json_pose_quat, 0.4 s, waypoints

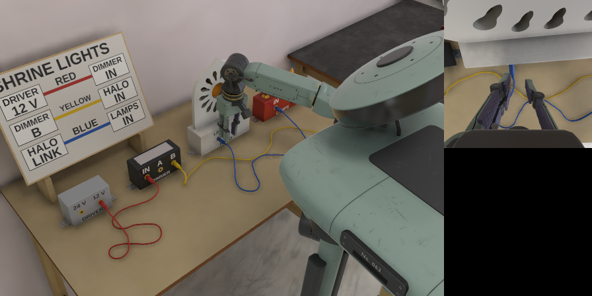R 768 -103 86, 9 1 -100, 5 -100 0, 28. Base. Camera -246 599 1040, 64 -43 -64, -55 -83 0
{"arm": {"position": [0.768, -0.103, 0.086], "rotation": [0.003, -0.999, -0.024, -0.046], "gripper": 0.028}, "base": [0.000, 0.000, 0.000]}

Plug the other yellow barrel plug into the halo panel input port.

{"arm": {"position": [0.734, -0.202, 0.090], "rotation": [-0.014, -0.959, 0.281, -0.041]}}
